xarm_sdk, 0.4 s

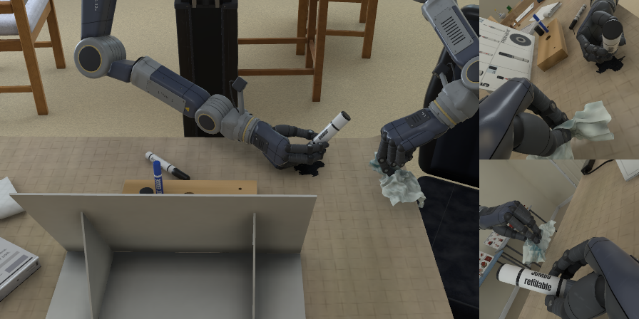R 389 256 921, -16 98 -12, 98 15 -10, 17, tips 15 30 124, 24 62 126, 6 61 124, -10 43 55, -22 42 51. L 502 380 945, 2 -14 -99, -16 98 -14, 0, tips 15 -38 125, 22 -49 125, 6 -47 126, -10 -43 56, -22 -42 51. Base. Camera 1465 98 1691, -80 -1 -60, 0 100 -1
right.set_servo_cartesian([388.7, 256.0, 921.5, -142.3, -81.0, 61.2])
right.set_gripper_position(147)
right.move_thumb(15.4, 29.8, 123.9)
right.move_index(24.4, 62.3, 125.8)
right.move_middle(6.5, 60.5, 124.1)
right.move_ring(-9.8, 42.9, 55.4)
right.move_little(-22.1, 41.7, 50.6)
left.set_servo_cartesian([502.0, 380.1, 945.5, -171.8, 0.0, -170.9])
left.set_gripper_position(0)
left.move_thumb(15.1, -37.9, 124.8)
left.move_index(22.5, -48.8, 125.2)
left.move_middle(6.3, -47.0, 125.6)
left.move_ring(-10.4, -43.3, 55.6)
left.move_little(-22.0, -41.6, 50.8)
base.move(0.0, 0.0, 0.0)

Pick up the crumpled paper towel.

right.set_servo_cartesian([380.6, 296.8, 920.7, -141.8, -81.1, 60.9])
right.set_gripper_position(15)
right.move_thumb(16.8, 40.8, 121.0)
right.move_index(22.7, 53.4, 122.6)
right.move_middle(6.4, 59.3, 123.6)
right.move_ring(-9.9, 42.9, 55.4)
right.move_little(-21.7, 41.7, 50.5)
left.set_servo_cartesian([501.8, 381.8, 944.9, -171.8, 0.0, -170.9])
left.move_thumb(19.4, -74.5, 106.1)
left.move_index(18.1, -31.8, 116.9)
left.move_middle(3.3, -30.0, 114.9)
left.move_ring(-10.6, -42.9, 55.6)
left.move_little(-21.5, -41.5, 50.9)
base.move(0.0, -0.2, 0.0)
